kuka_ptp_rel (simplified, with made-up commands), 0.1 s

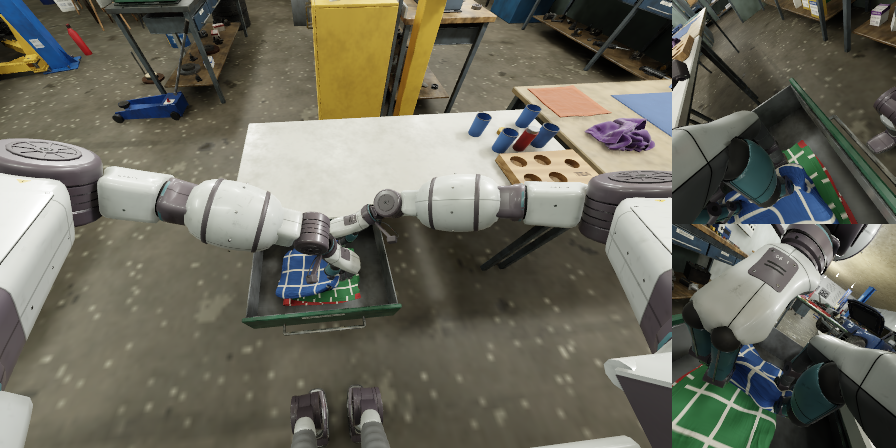R joints 85 47 -102 102 117 -26 -68, 551 -36 743, 1 25 -97, 0 97 25, 0, tips 23 49 153, 38 64 155, 6 60 153. L joints 98 30 -118 117 58 -44 9, 435 -32 743, 0 26 -97, 0 97 26, 0, tips 20 -44 153, 27 -65 154, 5 -63 155. Torso joints 491. Base. Camera 179 -7 1444, 55 -5 -84, -9 -100 0

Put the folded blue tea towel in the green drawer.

R: PTP_REL {A1 -0.82, A2 0.73, A3 0.56, A4 -0.58, A5 1.28, A6 -0.60, A7 -2.27}
L: PTP_REL {A1 -0.66, A2 -1.39, A3 0.26, A4 -1.13, A5 -0.42, A6 -0.15, A7 0.57}
